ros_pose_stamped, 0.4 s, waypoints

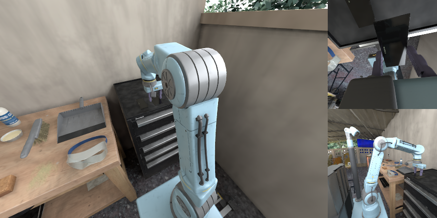R 493 -13 167, 0 -1 -100, 2 -100 1, 49. Base. Head -26 40. Camera 16 147 514, 68 -34 -64, -45 -90 0
pose: {position: {x: 0.4929, y: -0.0126, z: 0.1669}, orientation: {x: 1.000, y: 0.008, z: 0.001, w: 0.003}}
gripper: {position: 0.0494}
base: {forward: 0.0000, left: 0.0000, turn_left: 0.000}
head: {pan: -0.462, tilt: 0.701}

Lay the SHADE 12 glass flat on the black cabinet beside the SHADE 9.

pose: {position: {x: 0.5551, y: -0.0515, z: 0.1469}, orientation: {x: 1.000, y: 0.012, z: 0.000, w: 0.003}}
gripper: {position: 0.0399}
base: {forward: 0.0000, left: -0.0002, turn_left: 0.000}
